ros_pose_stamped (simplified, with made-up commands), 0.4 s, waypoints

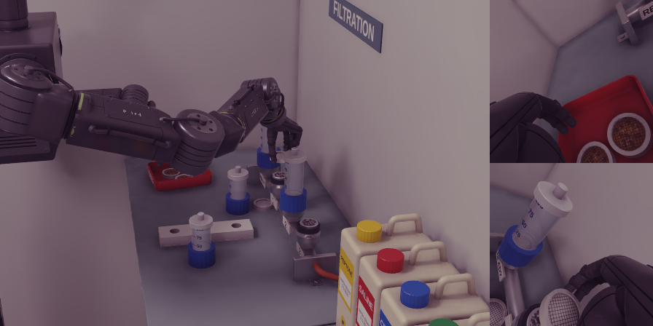R 605 118 156, 0 0 -100, 78 63 0, 42, tips 12 13 104, 20 68 106, 6 67 105, -9 35 47, -18 35 43. L 376 381 54, 1 0 -100, -87 -50 -1, 61, tips 13 -2 105, 20 -76 105, 5 -76 105, -9 -34 55, -18 -32 50. Base. Camera 203 -1435 846, 18 90 -41, 98 -20 0
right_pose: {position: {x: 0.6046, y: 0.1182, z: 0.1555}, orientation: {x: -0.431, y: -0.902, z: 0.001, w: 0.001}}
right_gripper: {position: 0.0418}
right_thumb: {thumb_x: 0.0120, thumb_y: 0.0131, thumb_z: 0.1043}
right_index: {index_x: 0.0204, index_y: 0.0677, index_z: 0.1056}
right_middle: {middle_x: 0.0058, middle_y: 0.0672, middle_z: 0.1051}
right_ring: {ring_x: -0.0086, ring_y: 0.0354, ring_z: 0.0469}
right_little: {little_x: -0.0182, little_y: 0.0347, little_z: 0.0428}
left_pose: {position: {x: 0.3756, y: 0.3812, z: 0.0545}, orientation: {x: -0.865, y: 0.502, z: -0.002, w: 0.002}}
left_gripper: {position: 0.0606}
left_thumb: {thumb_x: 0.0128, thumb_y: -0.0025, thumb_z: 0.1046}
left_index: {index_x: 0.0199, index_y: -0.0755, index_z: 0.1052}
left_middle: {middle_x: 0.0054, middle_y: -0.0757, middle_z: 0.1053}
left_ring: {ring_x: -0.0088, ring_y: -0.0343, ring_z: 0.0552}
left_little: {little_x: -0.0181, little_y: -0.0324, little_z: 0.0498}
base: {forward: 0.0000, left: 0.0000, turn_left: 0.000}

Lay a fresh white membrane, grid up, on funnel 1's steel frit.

right_pose: {position: {x: 0.6043, y: 0.1179, z: 0.1203}, orientation: {x: -0.431, y: -0.902, z: 0.001, w: 0.000}}
right_gripper: {position: 0.0268}
right_thumb: {thumb_x: 0.0144, thumb_y: 0.0340, thumb_z: 0.1002}
right_index: {index_x: 0.0190, index_y: 0.0556, index_z: 0.1041}
right_middle: {middle_x: 0.0056, middle_y: 0.0569, middle_z: 0.1030}
right_ring: {ring_x: -0.0087, ring_y: 0.0356, ring_z: 0.0466}
right_little: {little_x: -0.0176, little_y: 0.0339, little_z: 0.0434}
left_gripper: {position: 0.0603}
left_thumb: {thumb_x: 0.0128, thumb_y: -0.0022, thumb_z: 0.1046}
left_index: {index_x: 0.0202, index_y: -0.0753, index_z: 0.1051}
left_middle: {middle_x: 0.0054, middle_y: -0.0761, middle_z: 0.1053}
left_ring: {ring_x: -0.0089, ring_y: -0.0343, ring_z: 0.0554}
left_little: {little_x: -0.0177, little_y: -0.0325, little_z: 0.0495}
